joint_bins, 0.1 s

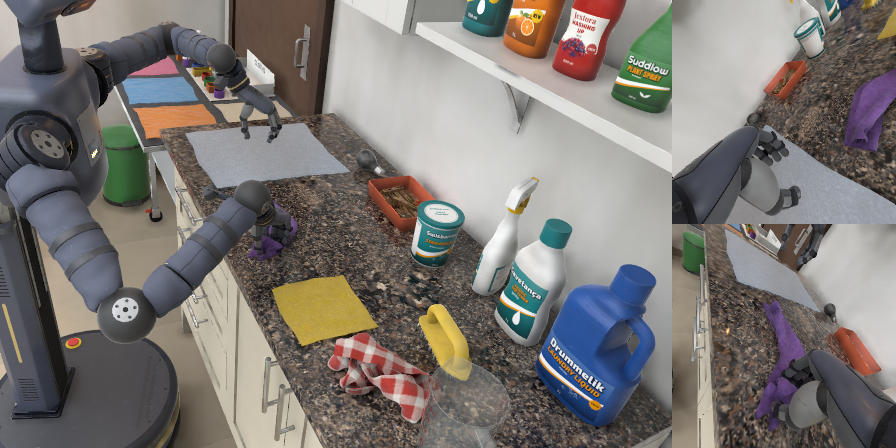R joints 45 43 -40 110 75 -76 -17, 497 -133 742, 1 2 -100, 42 91 3, 21, tips 15 29 125, 21 65 125, 4 66 125, -12 63 122, -28 66 109. L joints 93 64 -82 127 67 -76 56, 489 215 847, 0 0 -100, -99 16 0, 45, tips 15 -17 124, 21 -76 125, 4 -77 125, -13 -77 122, -28 -78 109. Torso joints 673. Base. Camera 434 -1147 1509, 18 81 -56, 98 -13 12

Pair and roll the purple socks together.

130 126 127 126 128 126 129 35 128 128 128 128 127 128 128 127 128 128 126 128 129 127 128 128 128 128 128 128 128 128 118 128 128 128 128 128 128 128 128 128 128 128 128 128 128 128 128 128 128 128
